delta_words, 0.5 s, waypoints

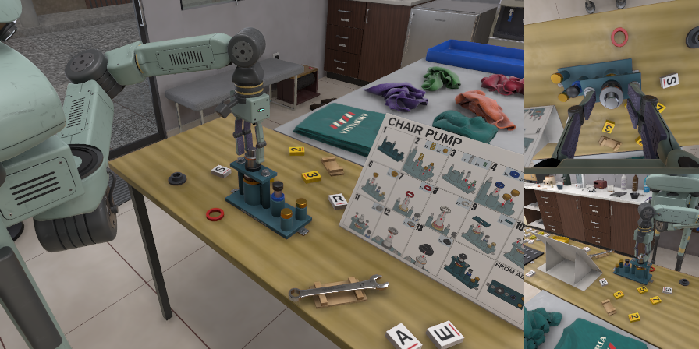R -35 438 786, 0 100 0, -61 0 79, 52. Base. Camera 598, -1 54 84, 100 2 0

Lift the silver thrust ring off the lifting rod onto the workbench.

R right 0 close 23 B500500500
